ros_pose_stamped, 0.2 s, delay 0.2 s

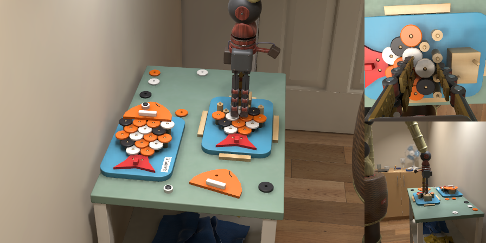R 473 191 847, 0 0 -100, 49 -87 0, 40. Base. Camera -244 1334 1669, 52 -65 -55, -79 -62 -2
pose: {position: {x: 0.4732, y: 0.1913, z: 0.8469}, orientation: {x: -0.967, y: -0.256, z: -0.001, w: 0.001}}
gripper: {position: 0.0397}
base: {forward: 0.0000, left: 0.0000, turn_left: 0.000}

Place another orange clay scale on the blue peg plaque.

pose: {position: {x: 0.4753, y: 0.1916, z: 0.8588}, orientation: {x: -0.967, y: -0.256, z: -0.002, w: 0.001}}
gripper: {position: 0.0400}
base: {forward: 0.0001, left: 0.0000, turn_left: 0.000}
